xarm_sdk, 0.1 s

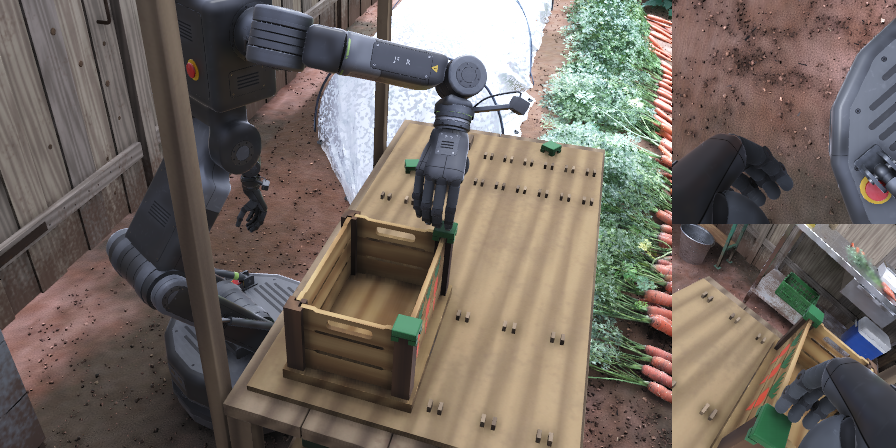R -11 -742 1051, 0 -2 -100, -85 -52 2, 44, tips 15 17 124, 21 77 126, 4 76 125, -12 77 121, -28 78 109. L 170 250 411, -65 5 -76, -76 8 65, 42, tips 15 -18 125, 21 -75 125, 4 -75 125, -12 -76 122, -27 -78 109. Base. Camera -741 -1327 1672, 52 63 -57, 77 -64 -1
right.set_servo_cartesian([-11.3, -742.1, 1051.3, 179.1, -1.0, -58.7])
right.set_gripper_position(392)
right.move_thumb(15.2, 17.1, 124.4)
right.move_index(21.0, 76.6, 125.6)
right.move_middle(4.2, 76.2, 125.1)
right.move_ring(-12.2, 76.7, 121.4)
right.move_little(-27.7, 78.5, 109.2)
left.set_servo_cartesian([169.9, 250.3, 411.5, 139.6, -0.5, -95.3])
left.set_gripper_position(369)
left.move_thumb(15.1, -18.3, 124.5)
left.move_index(21.0, -74.7, 125.2)
left.move_middle(4.1, -75.3, 125.3)
left.move_ring(-12.4, -75.9, 121.7)
left.move_little(-27.3, -77.7, 109.0)
base.move(0.0, 0.0, 0.0)

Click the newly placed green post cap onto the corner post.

right.set_servo_cartesian([0.3, -737.3, 1048.8, 180.0, -0.3, -58.7])
right.move_thumb(15.3, 17.2, 124.4)
right.move_index(21.0, 76.8, 125.6)
right.move_middle(4.2, 76.0, 125.1)
right.move_ring(-12.2, 76.4, 121.3)
right.move_little(-27.6, 78.3, 109.1)
left.set_servo_cartesian([169.9, 249.9, 411.6, 139.6, -0.4, -95.3])
left.set_gripper_position(368)
left.move_thumb(14.7, -18.3, 124.0)
left.move_index(20.9, -74.9, 125.2)
left.move_middle(4.1, -75.2, 125.4)
left.move_ring(-12.4, -75.7, 121.7)
left.move_little(-27.0, -77.3, 108.9)
base.move(-0.1, -0.1, 0.0)
